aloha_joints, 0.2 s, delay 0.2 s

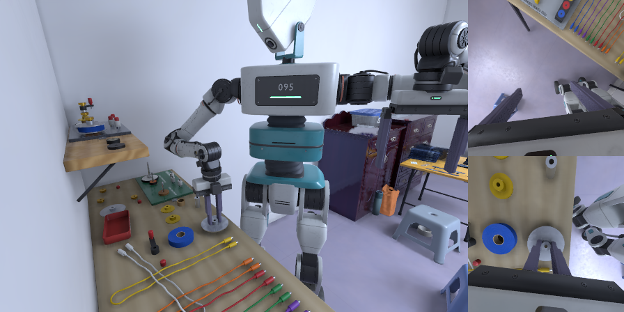R joints 7 48 -39 131 41 -99 14, 277 -227 36, 0 0 -100, -66 75 0, 24. L joints 99 72 -79 123 -77 105 -127, 350 311 318, 0 0 -100, 0 -100 0, 128. Torso joints 390. Base. Camera 935 51 515, -91 -27 -32, -28 96 -3
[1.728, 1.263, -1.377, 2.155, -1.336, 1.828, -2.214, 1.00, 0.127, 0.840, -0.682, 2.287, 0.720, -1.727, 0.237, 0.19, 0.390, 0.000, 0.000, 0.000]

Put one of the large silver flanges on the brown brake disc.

[1.728, 1.264, -1.377, 2.156, -1.336, 1.828, -2.214, 1.00, 0.000, 0.949, -0.514, 2.322, 0.799, -1.686, 0.445, 0.12, 0.390, 0.000, 0.000, 0.000]
